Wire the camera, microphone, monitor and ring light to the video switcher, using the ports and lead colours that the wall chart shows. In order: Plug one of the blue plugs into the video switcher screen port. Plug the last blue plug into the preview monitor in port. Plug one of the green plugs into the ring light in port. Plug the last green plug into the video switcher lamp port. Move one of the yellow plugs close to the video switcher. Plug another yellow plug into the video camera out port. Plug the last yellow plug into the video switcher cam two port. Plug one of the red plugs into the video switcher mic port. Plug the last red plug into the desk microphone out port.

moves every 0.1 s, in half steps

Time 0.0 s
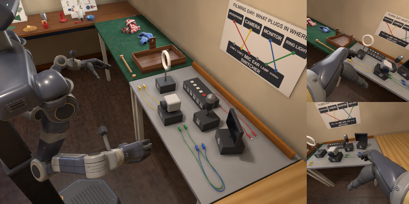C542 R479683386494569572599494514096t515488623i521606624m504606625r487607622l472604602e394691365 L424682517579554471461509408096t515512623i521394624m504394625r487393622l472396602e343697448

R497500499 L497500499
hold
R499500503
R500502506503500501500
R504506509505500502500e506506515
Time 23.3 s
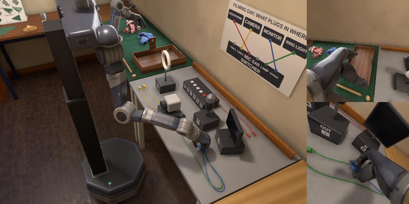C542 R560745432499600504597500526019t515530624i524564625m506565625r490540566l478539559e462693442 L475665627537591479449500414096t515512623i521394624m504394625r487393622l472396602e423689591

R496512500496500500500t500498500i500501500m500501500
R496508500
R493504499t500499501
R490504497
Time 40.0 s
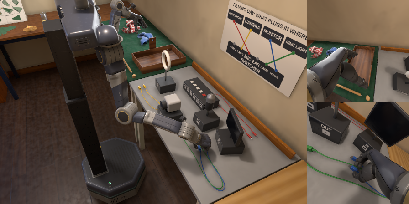C542 R560747431497599510596500529021t515529624i524565625m506565625r490540565l478540556e465691440 L475665627537591479449500414096t515512623i521394624m504394625r487393622l472396602e423689591

hold
Rl500500502
R498500501
R498504501502510499500l501499502
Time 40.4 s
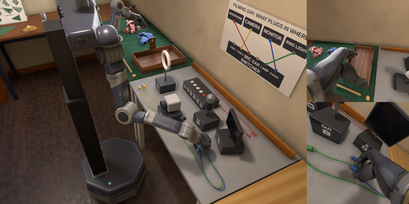C542 R560747431497599510596500528021t515529624i524565625m506565625r490540566l478540558e465691440 L475665627537591479449500414096t515512623i521394624m504394625r487393622l472396602e423689591

R499508503501522497500
R497506503499520498500
R494502502
R493500499
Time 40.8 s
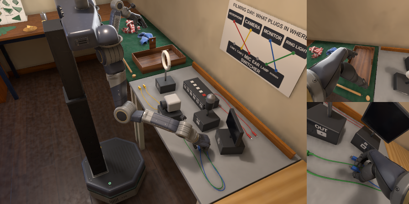C542 R560748431499599510598499518021t515529624i524565625m506565625r490540566l479539560e462693443 L475665627537591479449500414096t515512623i521394624m504394625r487393622l472396602e423689591

R493498499
R493498499
R493500499
R493500499
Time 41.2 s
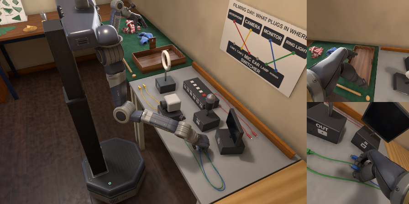C542 R559748431499599510598499518021t515529624i524565625m506565625r490540566l479539560e462693443 L475665627537591479449500414096t515512623i521394624m504394625r487393622l472396602e423689591

R494498500
R494498500
R493498499
R493498499
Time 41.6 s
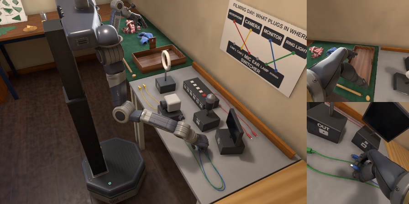C542 R558748431499599510598500518021t515529624i524565625m506565625r490540566l479539560e461693444 L475665627537591479449500414096t515512623i521394624m504394625r487393622l472396602e423689591

R493498499
R493498499e495500493
R493498499
R490498497
